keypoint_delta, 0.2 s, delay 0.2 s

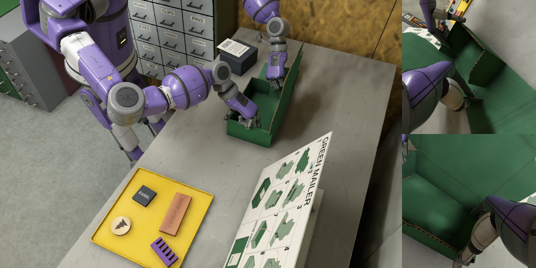R 103 852 741, -6 100 1, 90 6 -42, 74, tips 14 -15 122, 15 106 124, 6 44 74, -9 40 66. L 250 879 934, 31 95 -9, 39 -5 92, 0, tips 3 -41 122, 18 -46 122, 7 -45 63, -10 -43 56. Base. Camera 914, -4 77 63, 100 5 0

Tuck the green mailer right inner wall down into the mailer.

R503508500508501482477500496t501508502i500500500m500499501 L499519500499500509495501501t517464482i506526483m500500500r500500500 B500500500
